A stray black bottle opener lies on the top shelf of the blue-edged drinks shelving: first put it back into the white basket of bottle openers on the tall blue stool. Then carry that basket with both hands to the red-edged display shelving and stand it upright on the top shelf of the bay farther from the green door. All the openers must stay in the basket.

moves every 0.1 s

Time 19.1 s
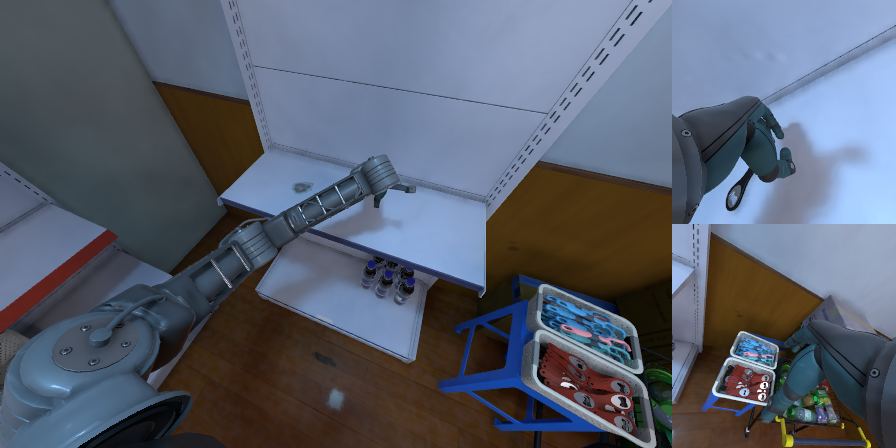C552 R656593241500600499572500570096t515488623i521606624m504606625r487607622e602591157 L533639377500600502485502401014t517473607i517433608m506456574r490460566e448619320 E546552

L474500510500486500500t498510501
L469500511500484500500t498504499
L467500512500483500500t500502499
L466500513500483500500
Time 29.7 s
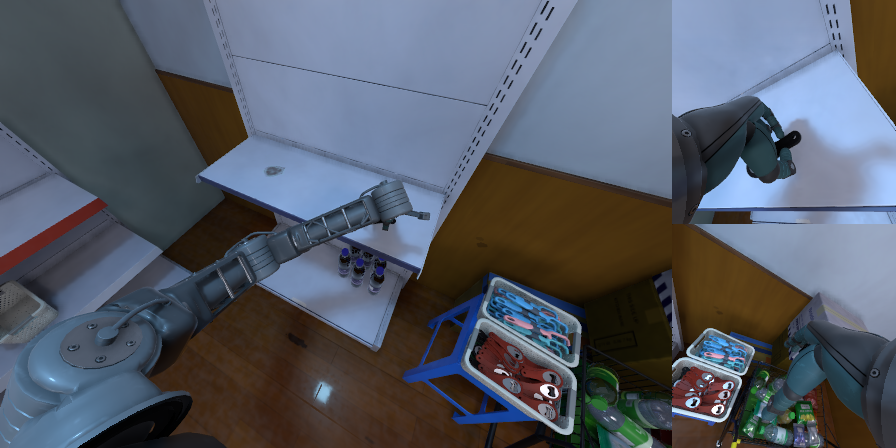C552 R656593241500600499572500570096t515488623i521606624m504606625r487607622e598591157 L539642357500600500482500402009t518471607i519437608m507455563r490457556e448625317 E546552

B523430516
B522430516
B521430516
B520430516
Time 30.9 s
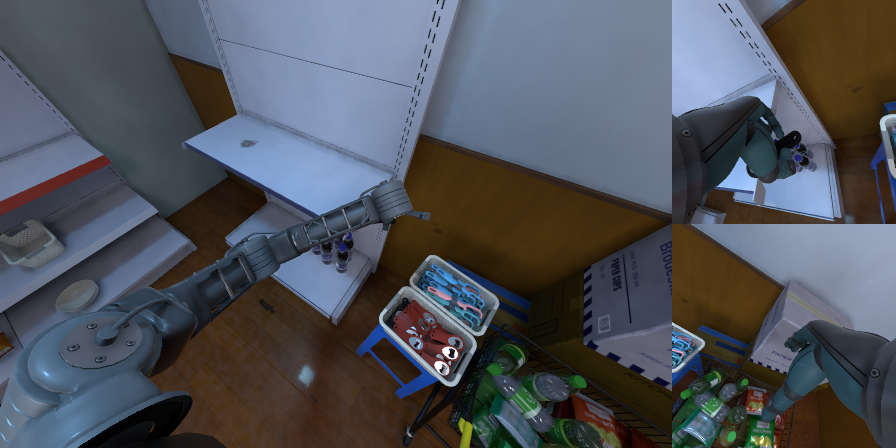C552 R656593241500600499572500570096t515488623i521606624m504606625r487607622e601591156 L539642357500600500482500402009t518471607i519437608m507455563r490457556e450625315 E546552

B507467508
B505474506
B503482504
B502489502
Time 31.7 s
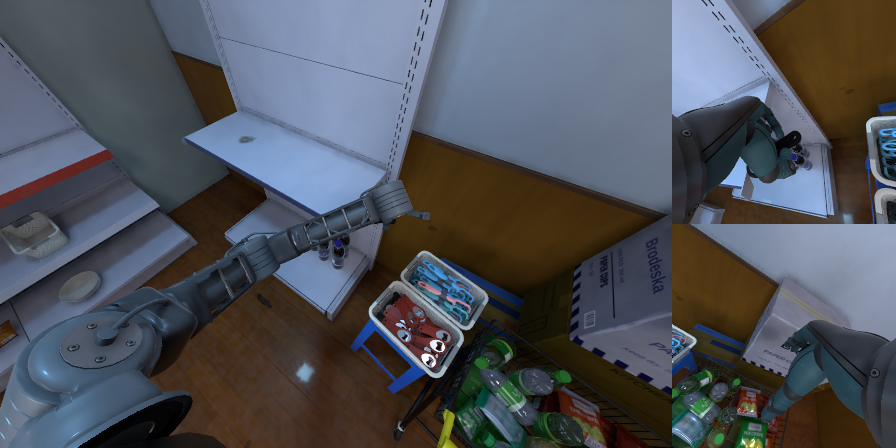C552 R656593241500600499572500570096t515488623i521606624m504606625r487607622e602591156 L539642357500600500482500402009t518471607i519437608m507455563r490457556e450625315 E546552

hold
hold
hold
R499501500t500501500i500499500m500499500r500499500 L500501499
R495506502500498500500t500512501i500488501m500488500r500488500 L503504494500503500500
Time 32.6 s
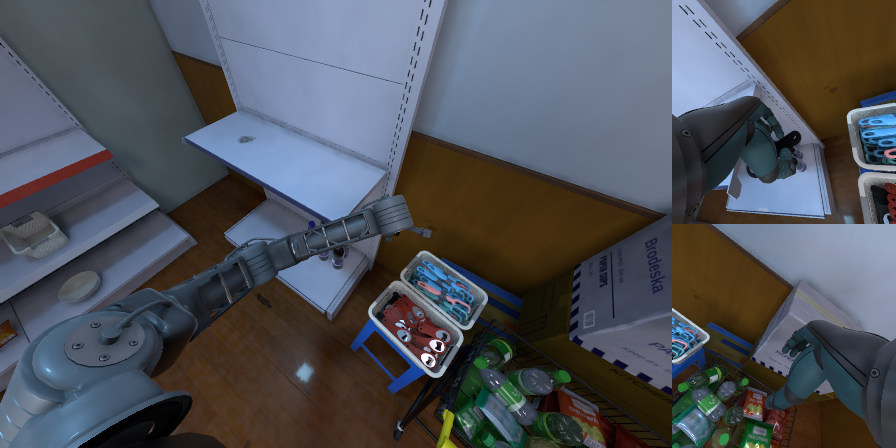C552 R649603244501600499562500578071t515504625i521589626m504591625r488592622e600596153 L542647348500600500469500405009t518471607i519437608m507455563r490457556e449629312 E546552

R470540511500485500500t500512500i500490500m500488500r500488500 L516523460500517500500
R469541512500485500500t500511500i500489500m500488500r500488500 L517524458500517500500
R469541513500485501500t500510500i500489500m500488500r500488500 L517524458500517500500
R469541513500484501500t500508500i500494500m500495500r500495500 L517524459500518500500e499507492
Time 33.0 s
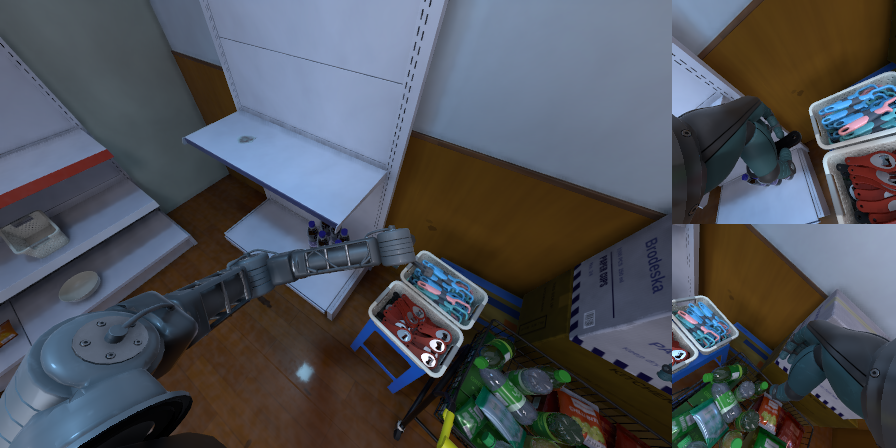C552 R636620249501600499544501590042t515518624i521575626m504575625r488576622e597603148 L549657330499600500446500416009t518471607i519437608m507455563r490457556e448634308 E546552

R470541512501484500500t500502500i500496500m500495500r500495500 L517523459499518500500e500506493
R469541512501485500500t500502500 L517523459499517499500e502507492
R469541512500485500500t500505499i500494499m500497499 L517524458500517499500
R470540512500485500500t500502500i500499500m500499500 L517524459500518500500
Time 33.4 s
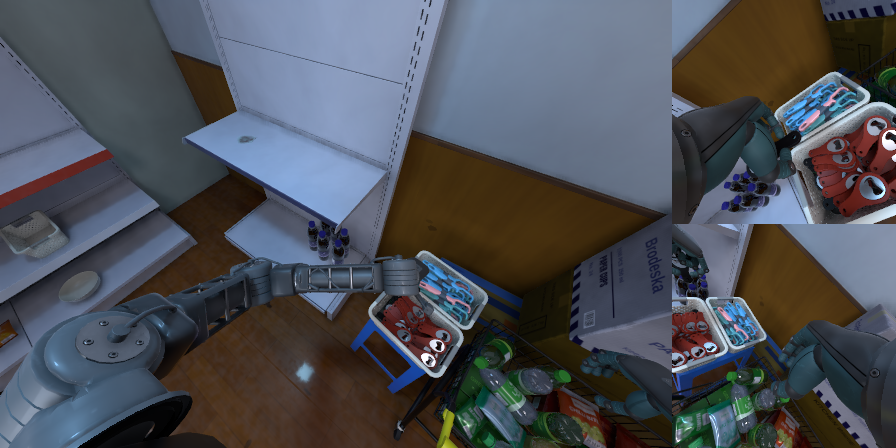C552 R623637254501600500522500598032t515523624i521570626m504571625r488571622e594610147 L557667312500600500426500432009t518471607i519437608m507455563r490457556e449636304 E546552

R470541512500485501500 L516524460500518500500
R469541513500484501500 L515526463500517500500
R469541513500484500500i500501500 L513530467500516500500
R469541512500485500500 L510536475499512500500
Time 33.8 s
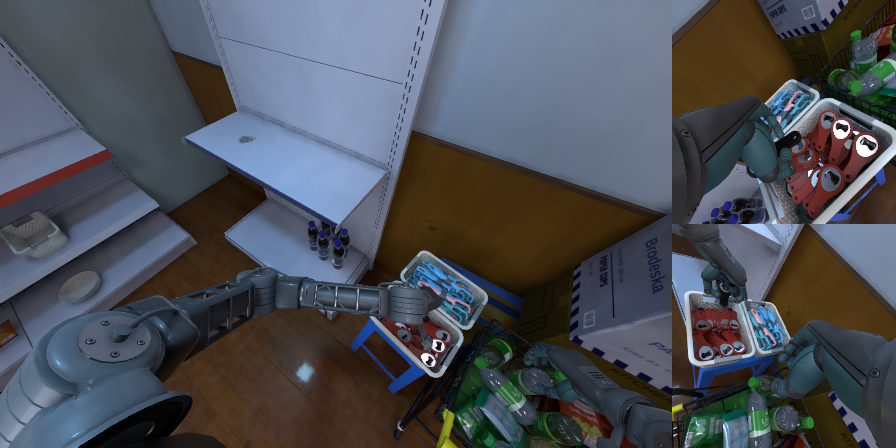C552 R611653259500600500502500600032t515523624i521570626m504570625r488571622e590617149 L562677298500600500413500451009t518471607i519437608m507455563r490457556e452639300 E546552

R470540512500485500500 L508541482499507499500
R471538512500486500500 L505543489
R474535510500487500500 L501541495
R480527508501490500500 L500532499e501503494
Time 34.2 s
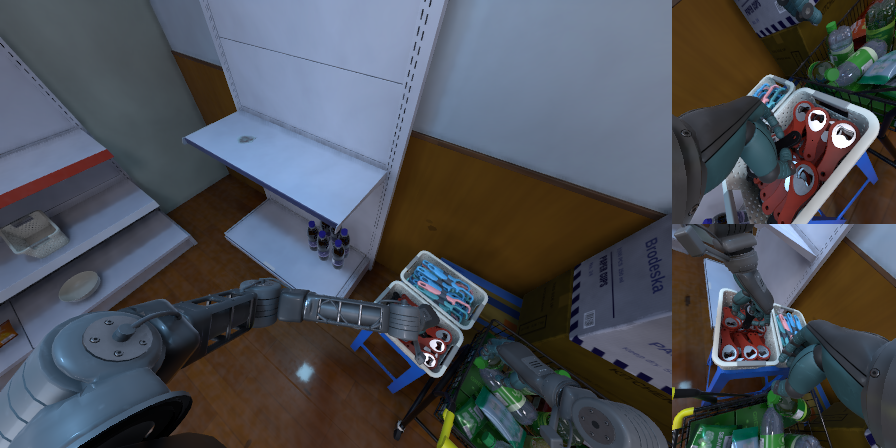C552 R597671264500600499478501598032t515523625i521570626m504570625r488571622e587624154 L565696291500600500409500459009t518471607i519437608m507455563r490457556e453643294 E546552

R487517505501494500500 L500522500
R494508503500497500500 L501510501
hold
hold
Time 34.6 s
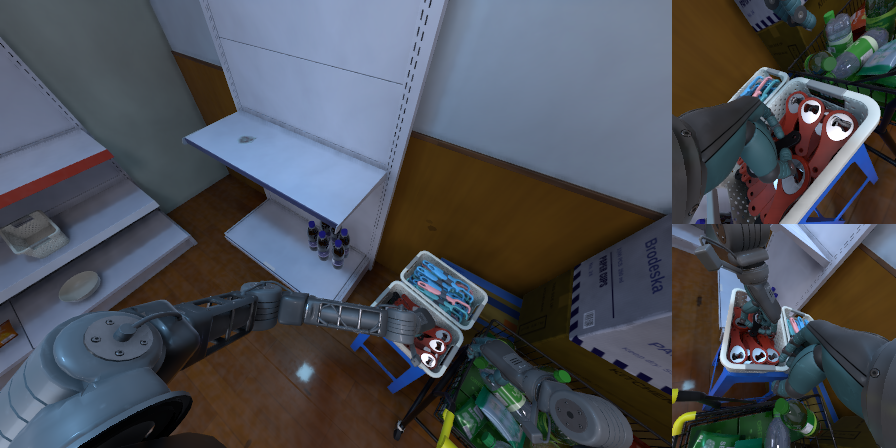C552 R594676266500600500472500596032t515523625i521570626m504570625r488571622e585626156 L565703291500600500409500459009t518471607i519437608m507455563r490457556e453643293 E546552

hold
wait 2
L500501501
L500502501501500501500
L500503501
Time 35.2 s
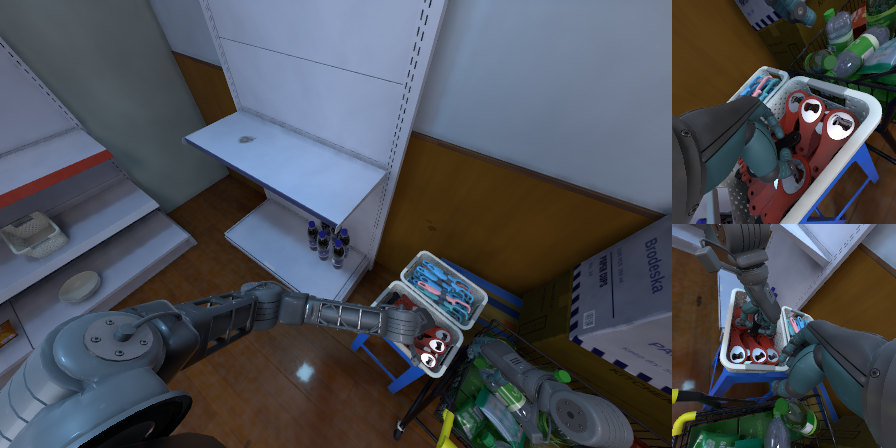C552 R594676265500600500472500596032t515523625i521570626m504570625r488571622e585626155 L565703291500600500409500459009t518471607i519437608m507455563r490457556e453643293 E546552

L501503500
L501504500
L500505500
L499506500
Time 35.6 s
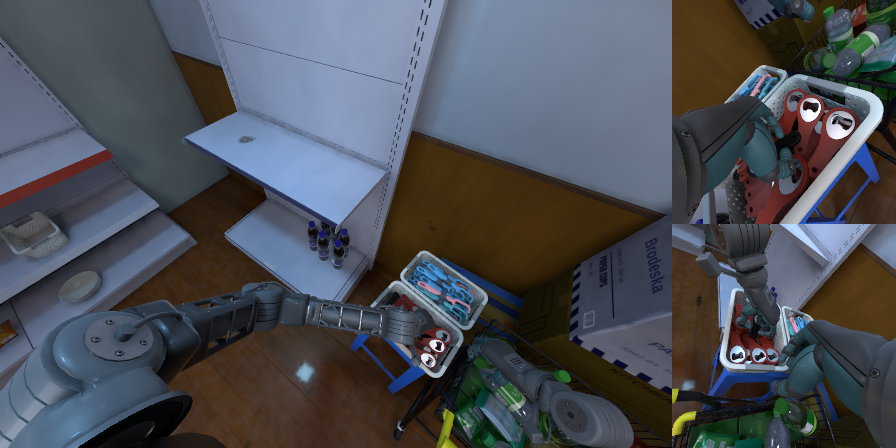C552 R594676265500600500472500596032t515523625i521570626m504570625r488571622e585626155 L566705291500600500409500459009t518470606i518437608m507455563r490457556e454643293 E546552

L499506500
L500500500
L499498500
L499499500
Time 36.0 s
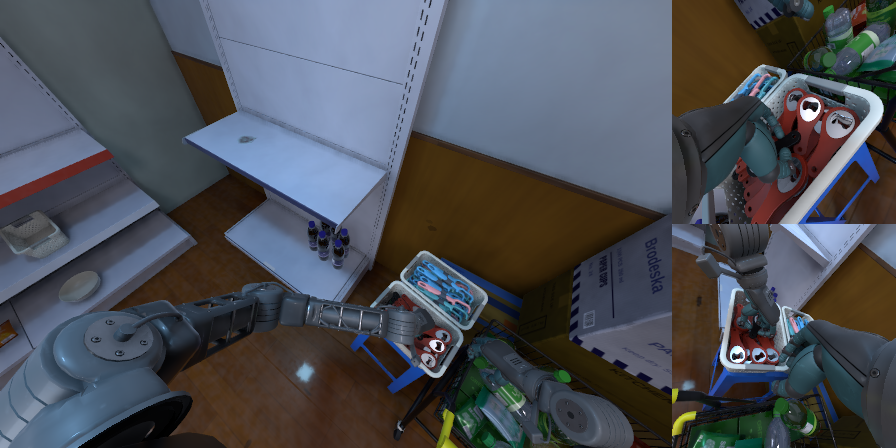C552 R594676265500600500472500596032t515523625i521570626m504570625r488571622e585626156 L565705291499600500409500459009t518470606i518437608m507455563r490457556e454643293 E546552

Lt499495497i501510494
hold
hold
hold
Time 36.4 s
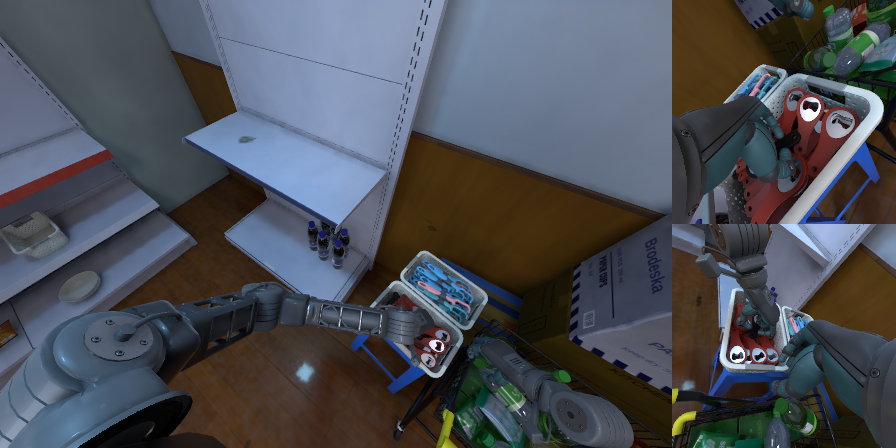C552 R594676265500600500472500596032t515523625i521570626m504570625r488571622e585626155 L565705291499600500409500459009t518470607i518437607m507455563r490457556e454643293 E546552

R500501500500499500500 Lt500495498i502509496
R499501501 L499499500t500498499i501504499
R498502501500498500500 L499495500t500501500i500499500
R498503502500497500500 L499489500t500503500i499497500
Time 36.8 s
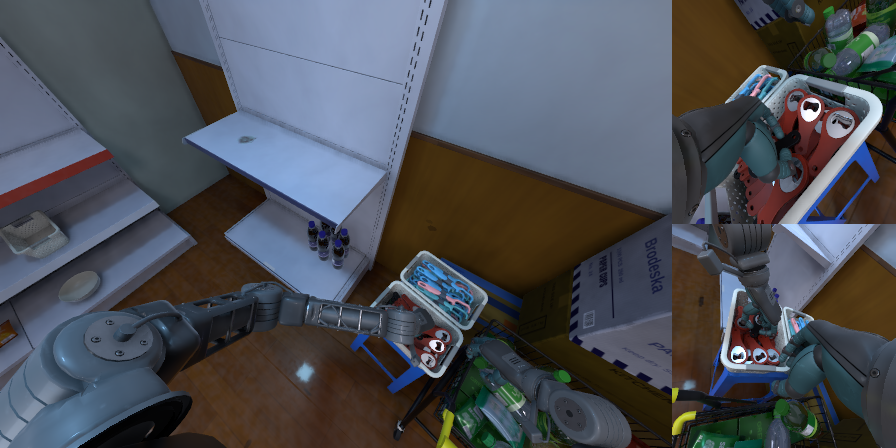C552 R593677266500600500470500595032t515523625i521570626m504570625r488571622e585626156 L565703291499600500409500459010t518471607i518436608m507455563r490457556e453643293 E546552

R499504502500496500500 L500478501t500506501i499495499
R499504503500495500500 L499470502500501500500t499509501i499491499m500501504r500501504
R498504503500495500500 L496474506500507500500t499505500i499493500m500501506r500501505
R497505503500494500500 L491484510500513500500t499502499m500500506r500501505
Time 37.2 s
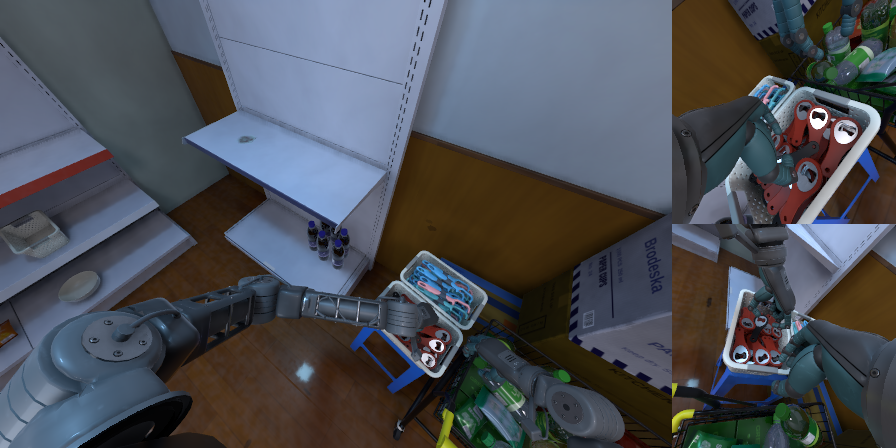C552 R593679267500600500463500593032t515523625i521570626m504570625r488571622e585626158 L564693293500600501406500465022t517479607i517428607m507456567r490458560e451642297 E546552

R496506503500493500500 L488492513499516500500i500499501m500500506r500501505
R496507504500493500500 L487495514499518500500m500500506r500501505
R497507504500493500500 L488497515500519500500
R497507504500493500500 L488499515500518500500
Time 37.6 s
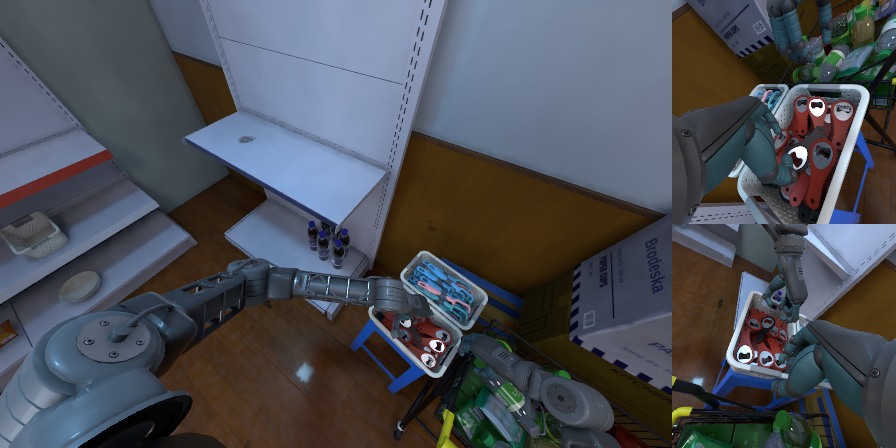C552 R591682268500600500454500589032t515523625i521570626m504570625r488571622e585627161 L559691299500600501400500491022t516479607i517427608m507456574r490460565e445636305 E546552

R497507504500493500500 L487499515499518500500r500500501
R497507504500493500500 L486499515499518500500
R497506503500493500500 L487498516500518500500e492482518
R496506503500492500500 L487498515500518500500
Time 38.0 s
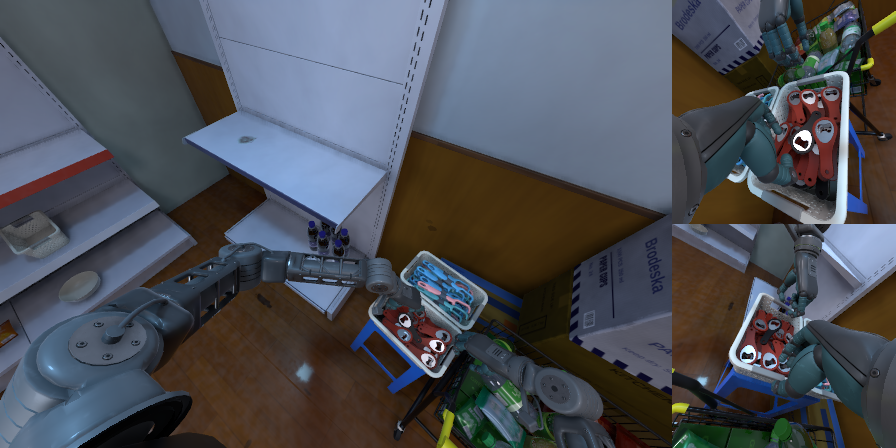C552 R590684270500600500445501583032t515523625i521570626m504570625r488571622e584628165 L553691305500600501401500517022t516479607i517427608m507456574r490460566e441630313 E546552

R497507503500492500500 L487499515499518501500
R497507504500493500500 L487499515499519501500
R497506504500494500500 L487498515499519500500
R497505503500494500500 L487499514500518500500
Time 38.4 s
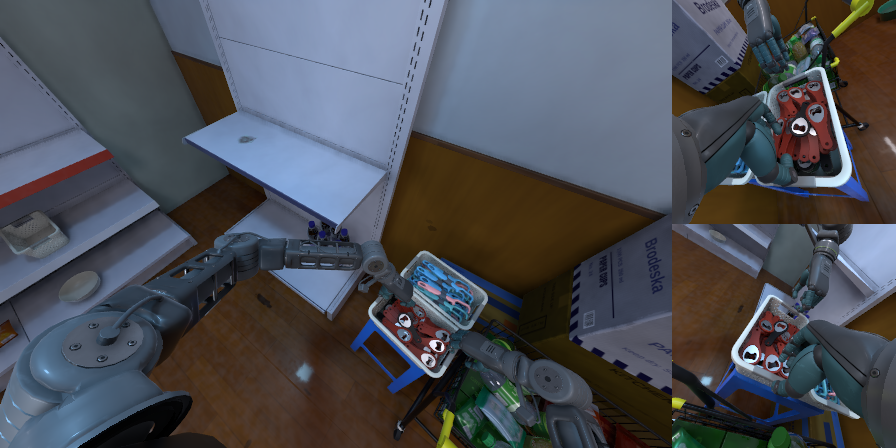C552 R588687271500600500436500577032t515523625i521570626m504570625r488571622e583629169 L547690312500600500409500542022t516479607i517427608m507456574r490460566e439625317 E546552

R497505502500495500500 L487499515500518500500
R498505502500495500500 L488498515499518500500
R499504502500496500500 L488498514499518500500
R499503502500497500500 L489498512500516500500
